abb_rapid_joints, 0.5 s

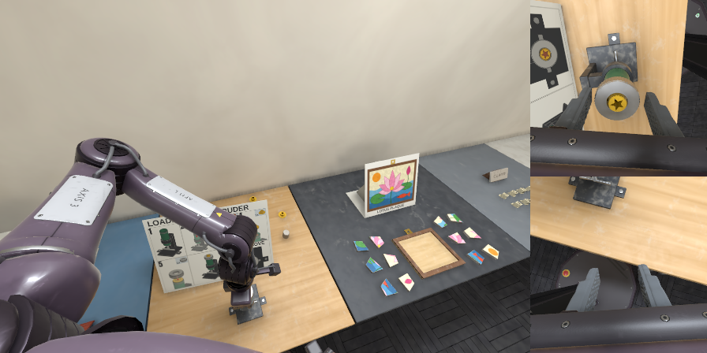R joints 11 60 -101 134 29 -50 -161, 173 -67 144, 31 36 -88, 77 -64 0, 46. L joints 84 34 -121 126 -64 -23 -74, 276 118 171, -1 -1 -100, -95 -32 1, 63. Torso joints 909. Base. Head 14 45. Camera 133 19 822, 68 17 -71, 24 -97 0
T_ROB_R: MoveAbsJ [11.1,60.1,-100.8,134.3,28.9,-49.5,-160.9], vmax, fine, tool0;
T_ROB_R: g_MoveTo 46.0;
T_ROB_L: MoveAbsJ [83.8,34.2,-120.7,125.7,-63.5,-23.2,-74.2], vmax, fine, tool0;
T_ROB_L: g_MoveTo 63.1;
Set_torso [908.9];
Set_base [0.0,0.0,0.0];
Set_head [14.0,45.0];

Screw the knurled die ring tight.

T_ROB_L: MoveAbsJ [78.0,36.8,-114.6,125.4,-68.2,-26.3,-16.2], vmax, fine, tool0;
Set_base [0.0,-0.1,0.0];
Set_head [14.1,45.1];
